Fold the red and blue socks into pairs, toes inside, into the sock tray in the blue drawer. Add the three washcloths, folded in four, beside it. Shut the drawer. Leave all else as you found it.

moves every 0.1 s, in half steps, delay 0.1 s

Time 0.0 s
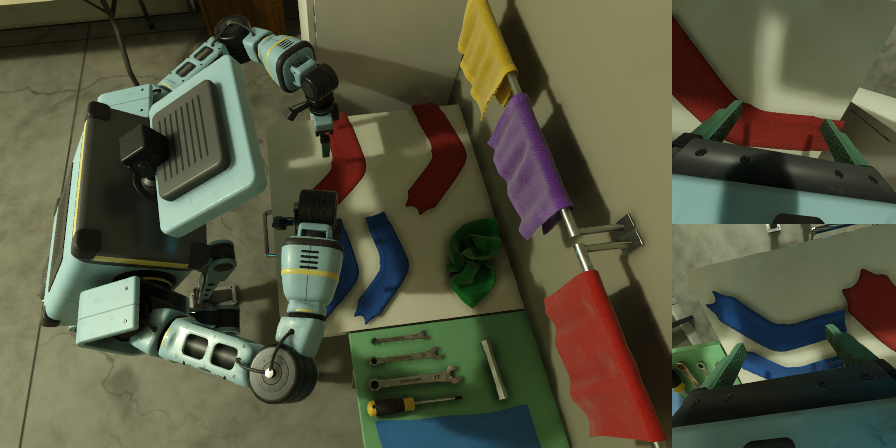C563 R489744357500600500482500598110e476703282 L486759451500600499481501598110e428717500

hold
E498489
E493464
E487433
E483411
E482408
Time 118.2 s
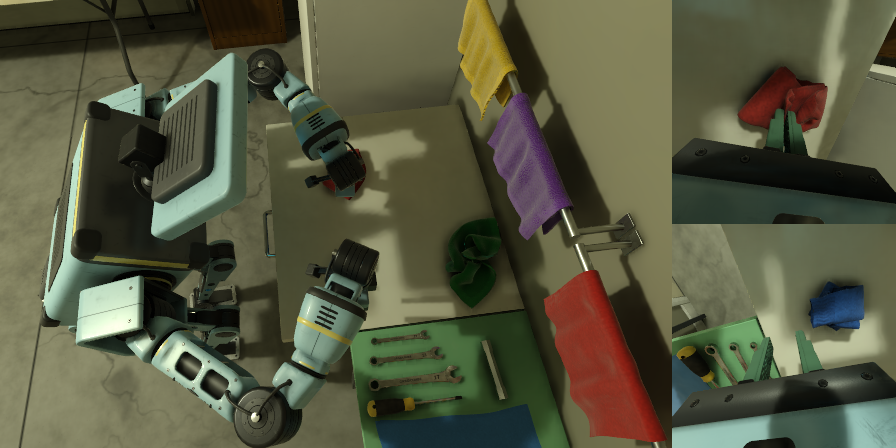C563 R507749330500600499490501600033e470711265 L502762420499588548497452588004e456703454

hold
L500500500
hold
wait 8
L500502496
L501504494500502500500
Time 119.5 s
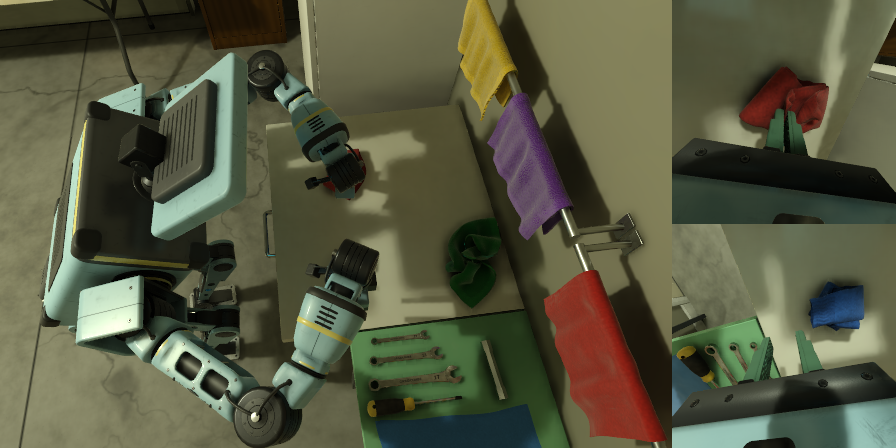C563 R507749330500600499490501600033e470711265 L502762419499588548498452588004e456703453

L499508490500504500500
L499508486500504500500
L500510484500504500500
L500510484500506500500
L499508488
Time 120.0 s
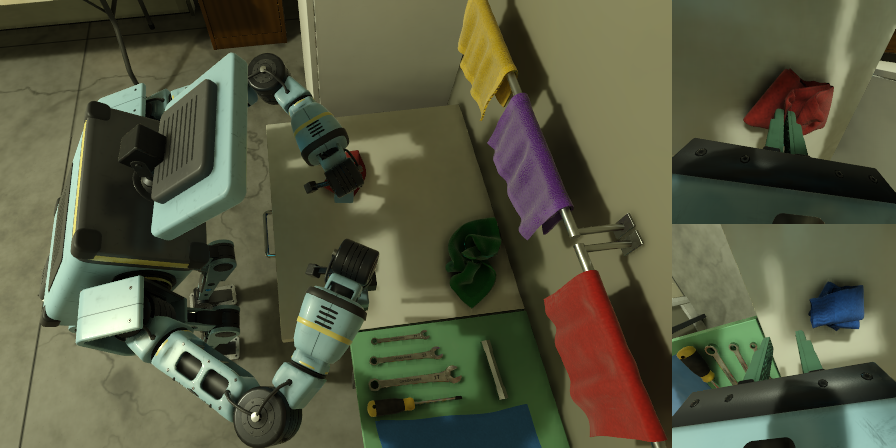C563 R507749330500600499490501600033e470711265 L502764416500588548500452588004e457704451

L499504492
Le498492496
hold
hold
L500500500500502500500
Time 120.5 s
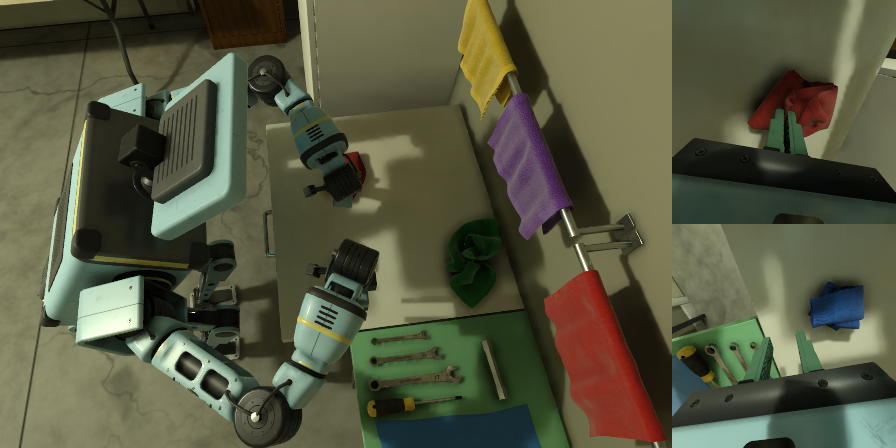C563 R507749330500600499490501600033e470711265 L502765415501588548502452588004e457703450

hold
L500500500500500500510
L499500494
L499500490500500500514
L499498486
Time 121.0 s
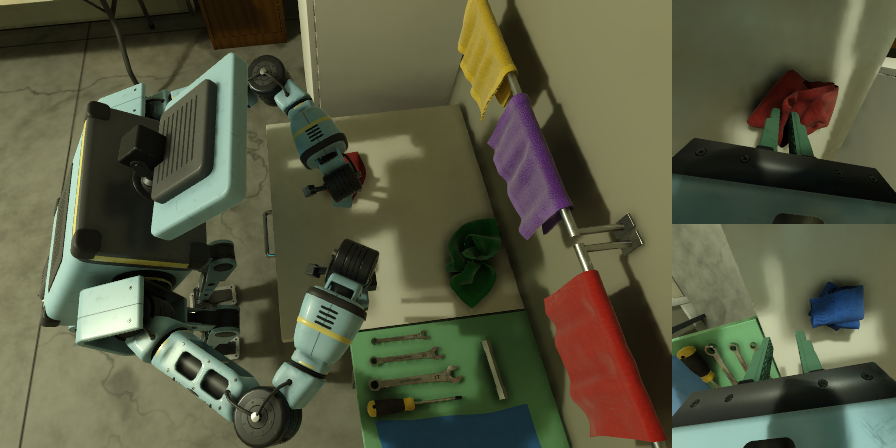C563 R507749330500600499490501600033e470711265 L501765415501588548502452588013e457703450

L499498486
hold
hold
hold
L501492494
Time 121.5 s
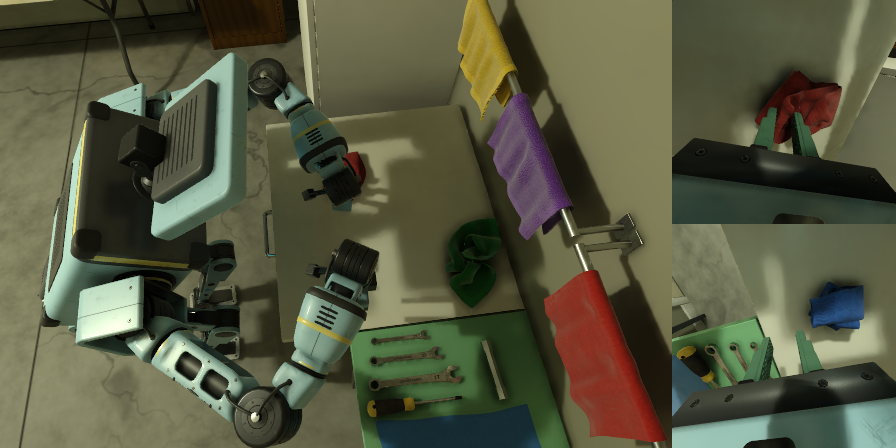C563 R507749330500600499490501600033e470711265 L501765412501588548502452588022e457704448

L499482486e498480482
L500472482e494466475
L500466484500500500508e494470479
L501466490492498499500e494482503
L504468496482496500500e492488523
